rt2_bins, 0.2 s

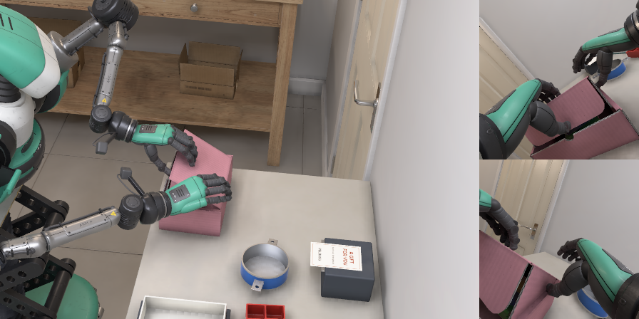R 603 -140 1001, 46 58 -67, 71 22 67, 68, tips 15 6 125, 21 89 125, 4 89 125, -13 90 121, -28 91 109. L 519 -44 1006, 57 -3 -82, -82 3 -57, 55, tips 15 -12 125, 21 -82 125, 4 -82 125, -13 -82 122, -27 -84 109. Base. Camera 724 -1425 2095, -3 79 -61, 99 9 6

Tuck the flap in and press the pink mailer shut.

0 128 126 131 128 128 128 33 129 128 127 128 128 128 128 128 128 128 128 128 128 128 128 124 129 123 129 140 130 108 128 129 128 128 127 128 128 127 128 128 127 128 128 128 128 128 128 128
